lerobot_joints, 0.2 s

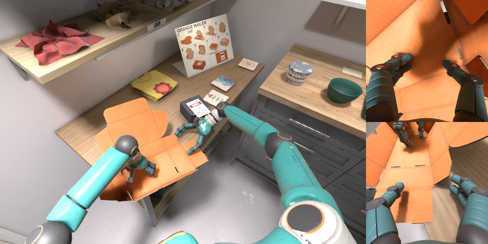R joints 55 54 -44 52 131 -77 -9, 545 -265 832, 5 84 -54, 100 -6 1, 95, tips 0 -56 146, 12 56 146, -12 55 147. L joints 77 18 -57 73 60 -88 -64, 516 -37 821, 8 -9 -99, 61 79 -2, 64, tips 0 42 146, 12 -38 147, -12 -40 146. Torso joints 466. Base. Camera 105 20 1582, 55 -35 -76, -52 -86 2
{"right_j1.pos": 54.6, "right_j2.pos": 54.4, "right_j3.pos": -43.5, "right_j4.pos": 52.2, "right_j5.pos": 130.5, "right_j6.pos": -76.9, "right_j7.pos": -8.7, "right_grip.pos": 75, "right_thumb_x.pos": 0.0, "right_thumb_y.pos": -56.5, "right_thumb_z.pos": 145.6, "right_index_x.pos": 11.5, "right_index_y.pos": 55.8, "right_index_z.pos": 146.4, "right_middle_x.pos": -11.5, "right_middle_y.pos": 55.0, "right_middle_z.pos": 146.5, "left_j1.pos": 76.6, "left_j2.pos": 18.3, "left_j3.pos": -57.1, "left_j4.pos": 72.7, "left_j5.pos": 60.3, "left_j6.pos": -87.7, "left_j7.pos": -64.3, "left_grip.pos": 51, "left_thumb_x.pos": 0.0, "left_thumb_y.pos": 41.8, "left_thumb_z.pos": 145.7, "left_index_x.pos": 11.5, "left_index_y.pos": -38.4, "left_index_z.pos": 146.8, "left_middle_x.pos": -11.5, "left_middle_y.pos": -40.3, "left_middle_z.pos": 146.1, "t1.pos": 465.7, "forward.pos": 0.0, "left.pos": 0.0, "turn_left.pos": 0.0}

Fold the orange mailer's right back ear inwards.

{"right_j1.pos": 55.1, "right_j2.pos": 53.5, "right_j3.pos": -43.6, "right_j4.pos": 55.1, "right_j5.pos": 129.3, "right_j6.pos": -74.5, "right_j7.pos": -6.2, "right_grip.pos": 75, "right_thumb_x.pos": 0.0, "right_thumb_y.pos": -56.8, "right_thumb_z.pos": 145.1, "right_index_x.pos": 11.5, "right_index_y.pos": 55.8, "right_index_z.pos": 146.2, "right_middle_x.pos": -11.5, "right_middle_y.pos": 55.1, "right_middle_z.pos": 146.1, "left_j1.pos": 75.9, "left_j2.pos": 17.9, "left_j3.pos": -58.0, "left_j4.pos": 72.2, "left_j5.pos": 59.1, "left_j6.pos": -86.6, "left_j7.pos": -64.0, "left_grip.pos": 56, "left_thumb_x.pos": 0.0, "left_thumb_y.pos": 42.4, "left_thumb_z.pos": 145.6, "left_index_x.pos": 11.5, "left_index_y.pos": -52.0, "left_index_z.pos": 148.7, "left_middle_x.pos": -11.5, "left_middle_y.pos": -40.4, "left_middle_z.pos": 146.2, "t1.pos": 464.4, "forward.pos": 0.0, "left.pos": -0.1, "turn_left.pos": 0.0}
